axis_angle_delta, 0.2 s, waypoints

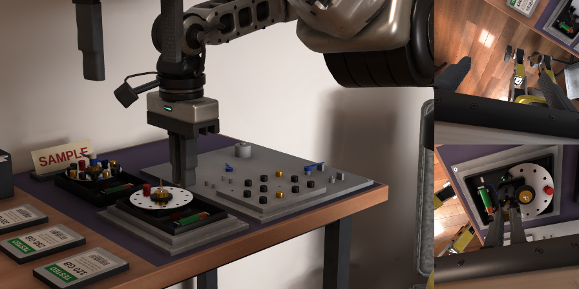R 417 40 924, -1 0 -100, 97 -26 -1, 11. L 298 271 1142, 0 0 -100, 0 -100 0, 110. Base. Camera -190 824 1266, 55 -79 -28, -82 -57 -1

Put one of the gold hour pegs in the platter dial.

right position: 0.1 1.5 -0.6; rotation: 0.78 -0.62 0.12 0.2; gripper: 0.8
left position: 0.0 0.0 0.0
base: 0.0 0.0 0.0
